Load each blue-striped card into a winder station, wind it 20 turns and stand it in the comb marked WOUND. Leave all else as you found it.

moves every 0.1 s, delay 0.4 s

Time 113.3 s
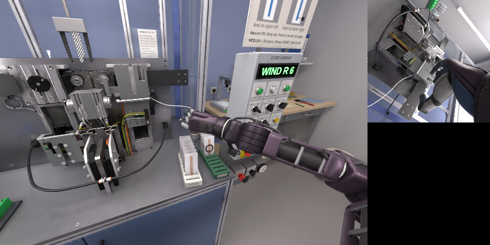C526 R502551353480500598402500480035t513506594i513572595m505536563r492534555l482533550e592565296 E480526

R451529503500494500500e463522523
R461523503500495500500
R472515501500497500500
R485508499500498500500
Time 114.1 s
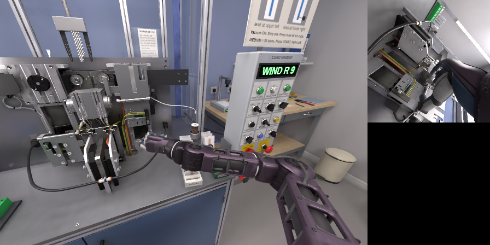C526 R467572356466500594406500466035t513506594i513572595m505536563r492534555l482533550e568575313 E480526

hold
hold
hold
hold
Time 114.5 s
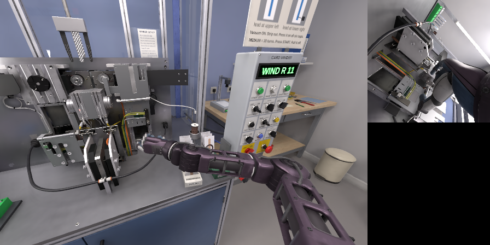C526 R466572356465500594406500465035t513506594i513572595m505536563r492534555l482533550e568575313 E480526

hold
hold
hold
hold
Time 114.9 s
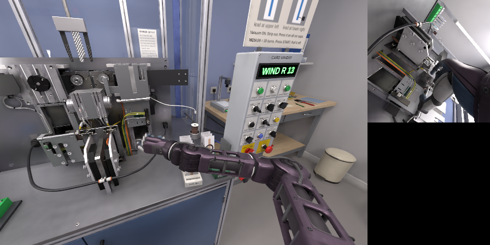C526 R466572356465500594406500465035t513506594i513572595m505536563r492534555l482533550e568575313 E480526

hold
hold
hold
hold
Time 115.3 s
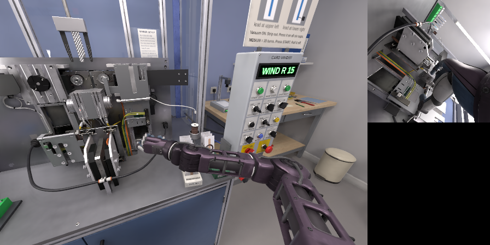C526 R466572356465500594406500465035t513506594i513572595m505536563r492534555l482533550e568575313 E480526

hold
hold
hold
hold
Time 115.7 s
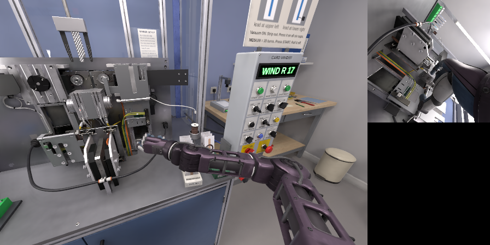C526 R466572356465500594406500465035t513506594i513572595m505536563r492534555l482533550e568575313 E480526

hold
hold
hold
hold
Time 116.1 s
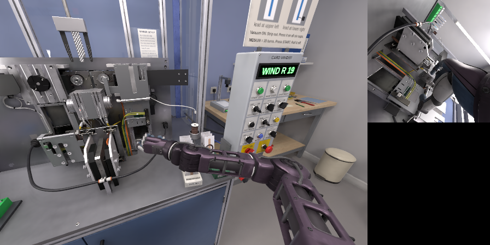C526 R466572356465500594406500465035t513506594i513572595m505536563r492534555l482533550e568575313 E480526

hold
hold
hold
hold
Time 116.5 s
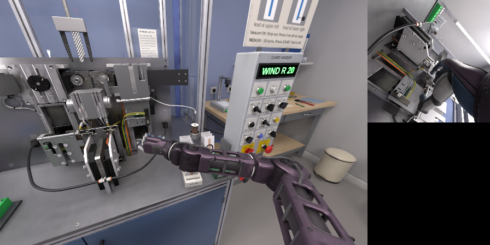C526 R466572356465500594406500465035t513506594i513572595m505536563r492534555l482533550e568575313 E480526

hold
hold
hold
hold
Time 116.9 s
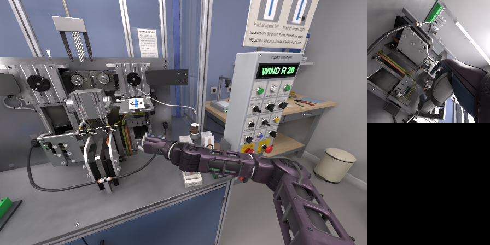C526 R466572356465500594406500465035t513506594i513572595m505536563r492534555l482533550e568575313 E480526

hold
hold
hold
hold
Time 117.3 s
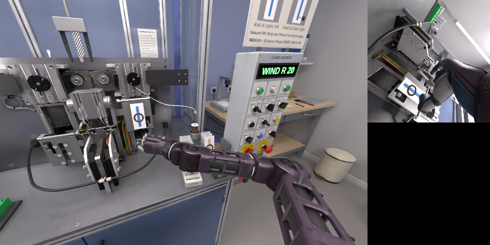C526 R466572356465500594406500465035t513506594i513572595m505536563r492534555l482533550e568575313 E480526

hold
hold
hold
hold
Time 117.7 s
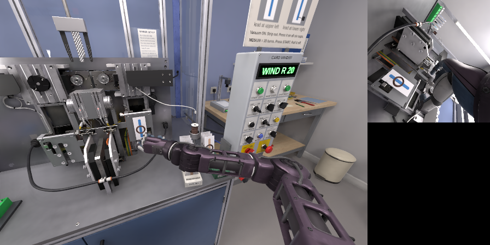C526 R466572356465500594406500465035t513506594i513572595m505536563r492534555l482533550e568575313 E480526

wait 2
R493504507
R487509516
R479515527
R474519533
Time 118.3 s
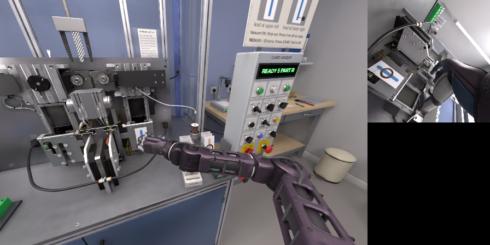C526 R466572356465500594406500465035t513506594i513572595m505536563r492534555l482533550e568575313 E480526

R472521537
R473521537
R477517533
R482511527
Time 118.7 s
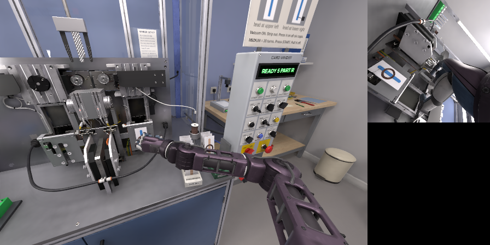C526 R460576364465500594406500465035t513506594i513572595m505536563r492534555l482533550e560579316 E480526

R487507525
R489504524
R490503523
R491503519
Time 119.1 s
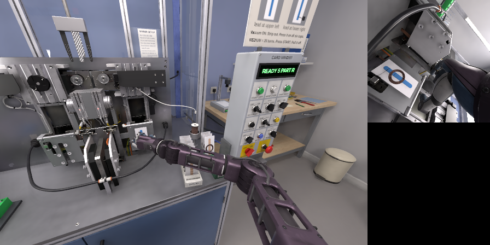C526 R452583377465500594406500465035t513506594i513572595m505536563r492534555l482533550e550583317 E480526

R495502511
hold
hold
R500499499
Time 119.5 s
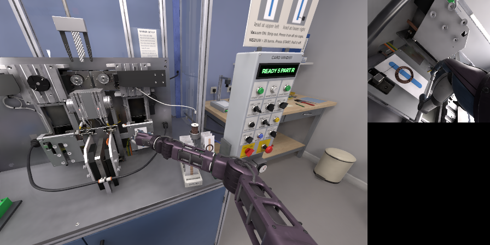C526 R446586388465500594406500465035t513506594i513572595m505536563r492534555l482533550e538582319 E480526

hold
hold
hold
R497499502
R495500506501500500500
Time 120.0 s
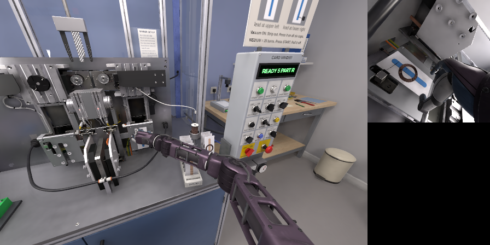C526 R446587390465500594406500465035t513506594i513572595m505536563r492534555l482533550e537582319 E480526

R494500507
R495499505
R497498504
R498499504
hold
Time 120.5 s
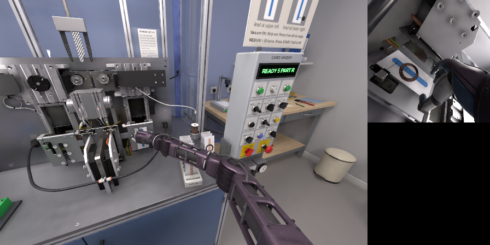C526 R445587392465500594406500465035t513506594i513572595m505536563r492534555l482533550e534582319 E480526

hold
R499499500
hold
hold
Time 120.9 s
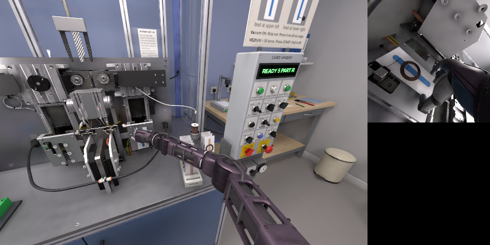C526 R444587395465500594406500465036t513506594i513573595m505536563r492534555l482533550e531581319 E480526

R499500499t500503501i500496500m500500499
Rt500506500i500493499m500500498r500500498l501500498
Rt500507500i500492499m500500497
Rm500500497r500500497
Rt501505500i501496500m500500497l501500498
Rm500500497r500500498
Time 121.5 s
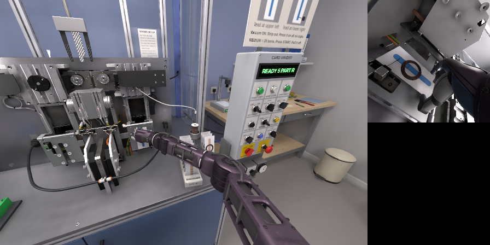C526 R444587395465500594406500465036t512506594i513573595m505536562r492534555l482533550e531581319 E480526

Rr500500498l500500498
hold
R499500500500501500500m500501498r500501498l500500498
R499500499500502500500
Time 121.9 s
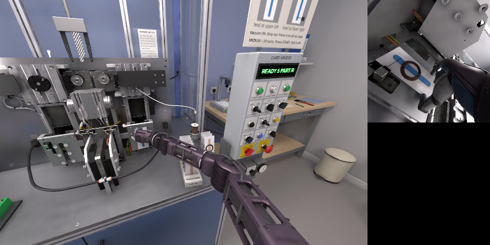C526 R444587395465500594406500465034t513507594i512570594m505536558r492534552l483533547e531581319 E480526

R500500498500503500500
R500500498500503500500
R500500499500503500500t500504500i500496500m500500499r500501499l500501499
R500499498500504500500
R499499498500504500500m500500498r500501498
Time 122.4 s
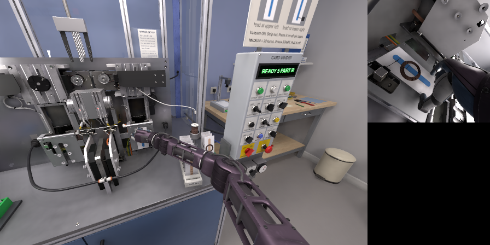C526 R444587394467500594406500467033t513508594i513570594m505537555r492534550l482533545e532582319 E480526

R499499498500503500500l500501499
R499499497500503500500
R500499497
R500499496501499500500
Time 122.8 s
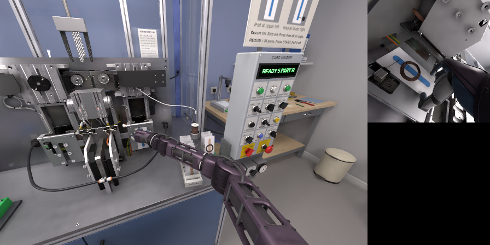C526 R444587394471500596404500471031t513510594i513569594m505537554r492535549l482534544e532583319 E480526

R501499495501497500500
R502499495500496499500
R501499495500496499500
R501499495500496500500
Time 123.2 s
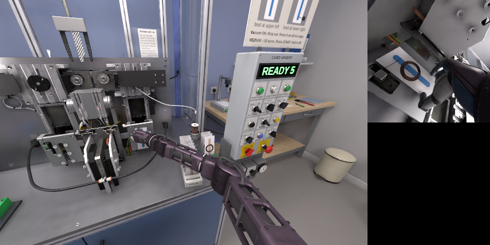C526 R444587393474500597403499474031t513510594i513569594m505537553r492536548l482535543e532584318 E480526

R501500493500496500500
R503498489500497500500
R506495482500498500500
R512490471
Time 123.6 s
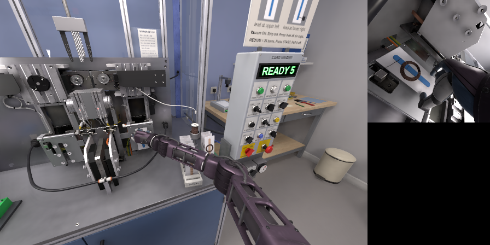C526 R445586392470500595405500470031t513510594i513569594m505537553r492536548l482535543e534583319 E480526

R519485462
R527479459
R533475461
R537477461
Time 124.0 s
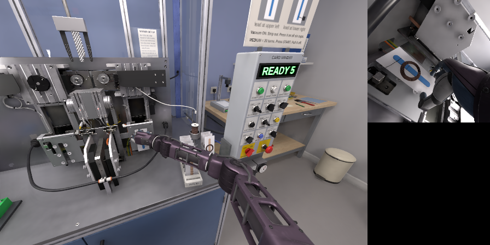C526 R447586386466500594406500466031t513510594i513569594m505537553r492536548l482535543e542583318 E480526

R538482460
R537490459
R535496460
R528499466e532496482
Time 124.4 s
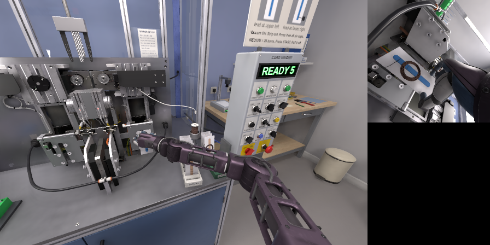C526 R458577371466500594406500466031t513510594i513569595m505537553r492536548l482535543e560578316 E480526

R520500475
R510499487
R503500495
hold
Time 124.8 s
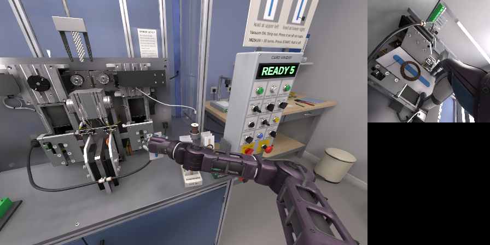C526 R473574356466500594406500466031t513510594i513569595m505537553r492536548l482535543e575576309 E480526

hold
hold
hold
B500504500
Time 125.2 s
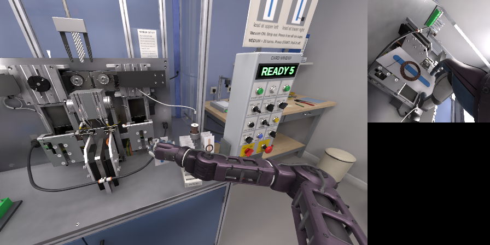C526 R477574351466500594406500466031t513510594i513569595m505537553r492536548l482535543e579576307 E480526

B499510500
B499517500
B499525500
B498531499
B498537499
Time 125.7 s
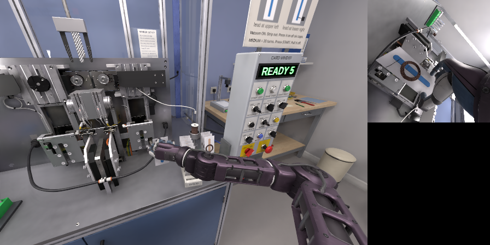C526 R476574351466500594406500466031t513510594i513569595m505537553r492536548l482535543e577576306 E480526

B497544499
B497550499
B497555500
B497558500
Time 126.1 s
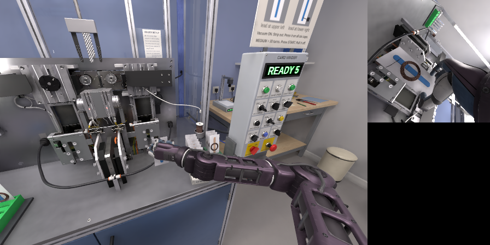C526 R476574351466500594406500466031t513510594i513569595m505537553r492536548l482535543e576576306 E480526

B496562499
B496566499
B496567499
B496570499
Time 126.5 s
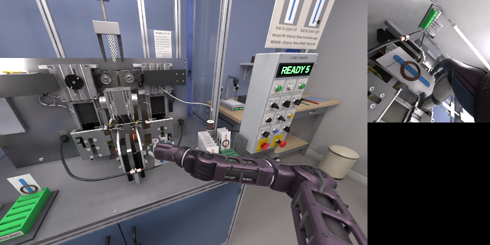C526 R476574351466500594406500466031t513510594i513569595m505537553r492536548l482535543e575576305 E480526

B496571499
B496571499
B496570499
B496569499
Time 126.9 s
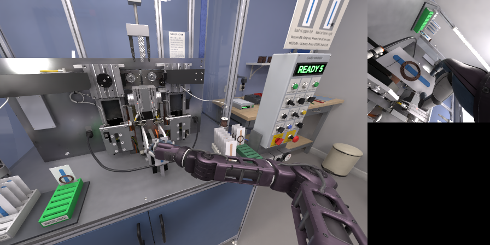C526 R477574351466500594406500466031t513510594i513569595m505537553r492536548l482535543e575576305 E480526

B496567499
B497564499
B497561499
B497558499
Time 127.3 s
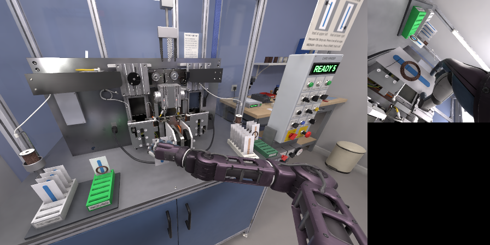C526 R477574351466500594406500466031t513510594i513569595m505537553r492536548l482535543e575576305 E480526

B497552499
B497547499
B497542499
B498536500
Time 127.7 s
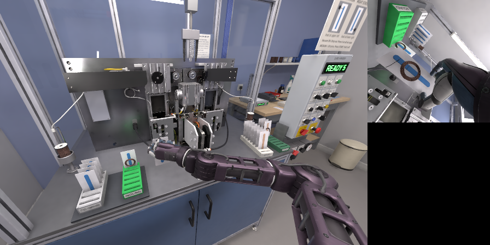C526 R477574351466500594406500466031t513510594i513569595m505537553r492536548l482535543e576576305 E480526

B498529500
B499522500
B499515500
B499508500
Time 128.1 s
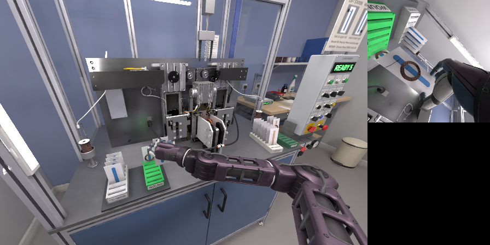C526 R477574351466500594406500466031t513510594i513569595m505537553r492536548l482535543e578576306 E480526

hold
hold
hold
hold
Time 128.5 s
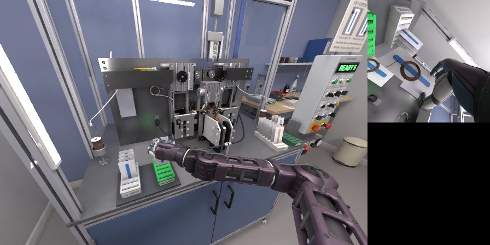C526 R477574351466500594406500466031t513510594i513569595m505537553r492536548l482535543e579576306 E480526

hold
hold
hold
R498505507
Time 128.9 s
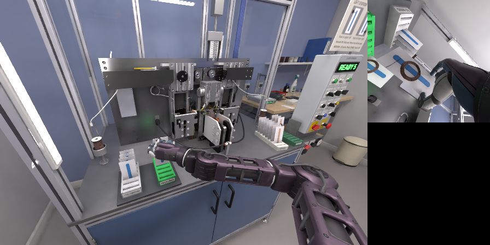C526 R477574351466500594406500466031t513510594i513569595m505537553r492536548l482535543e579576307 E480526

R495511517501499500500
R492517528
R491521535502499500500
R491521534502499500500
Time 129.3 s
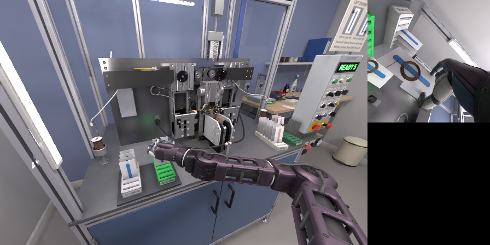C526 R477574351466500594406500466031t513510594i513569595m505537553r492536548l482535543e578576307 E480526

R491518530
R492513523
R493510517
R496506509
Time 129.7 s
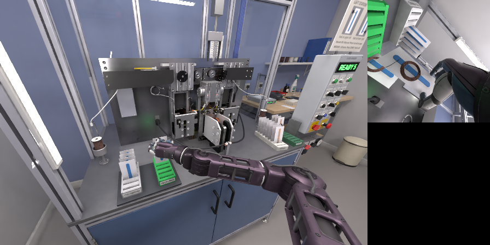C526 R474581363464498593407500464031t513510594i513569595m505537553r492536548l482535543e573582309 E480526

R498502503
hold
hold
hold
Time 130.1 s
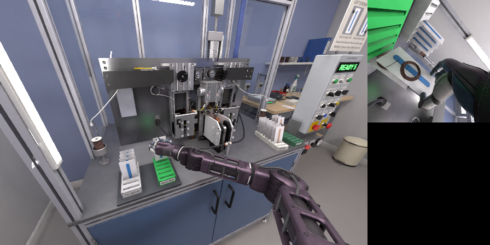C526 R471587372464497593407501464031t513510594i513569595m505537553r492536548l482535543e568586310 E480526

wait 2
R499501499
R499504499
R499507498
R499509498
R499510499
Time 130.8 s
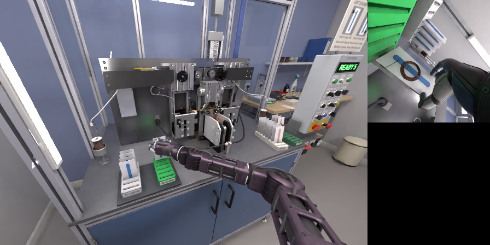C526 R471587373464497593407501464031t513510594i513569595m505537553r492536548l482535543e568586310 E480526

R499512499
R499514499
R499516499
R499514499
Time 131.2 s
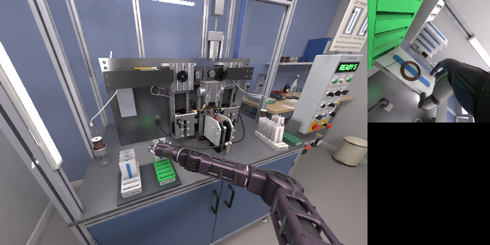C526 R471590372464497593407501464031t513510594i513569595m505537553r492536548l482535543e567588310 E480526

R500511499
hold
hold
hold
